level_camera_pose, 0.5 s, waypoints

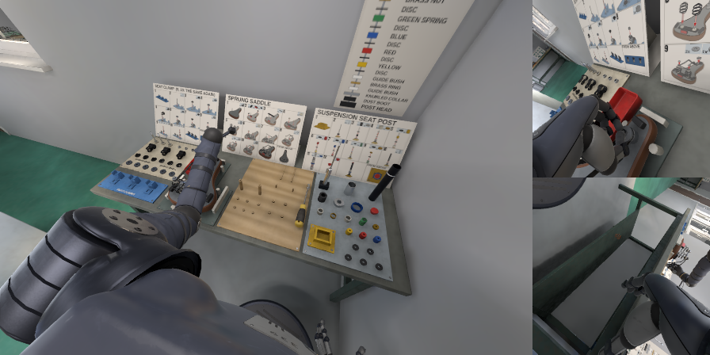R 233 747 -11, 52 30 80, -86 22 47, 96, tips 15 -12 123, 21 106 124, 4 106 125, -13 107 122, -28 104 102. L -262 588 626, 0 100 1, 72 1 -70, 0, tips 17 -40 105, 19 -55 106, 7 -43 71, -10 -41 62, -22 -40 55. Head 32 49. Camera 1450, 0 75 66, 100 0 0
R558687247552530580414522547096t500500500i500500500m500500500r500500500l500500500 L435647407500600501572501430000t500500500i500500500m500500500r500500500l500500500 E500500

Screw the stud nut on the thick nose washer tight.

R558687247551529581414522546096 L435647407500600501572501430005t500508502i499494502m500500504r500500503l500501505
